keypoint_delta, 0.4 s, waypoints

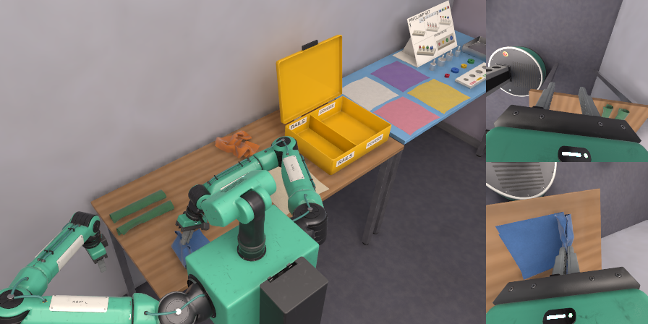R -241 1426 1121, -33 91 -25, -72 -42 -55, 4. L -514 1334 957, 0 100 0, -61 -1 80, 49. Base. Camera 1519, -1 67 74, 100 1 0

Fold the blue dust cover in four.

R523511519491498494486491490 B500500500
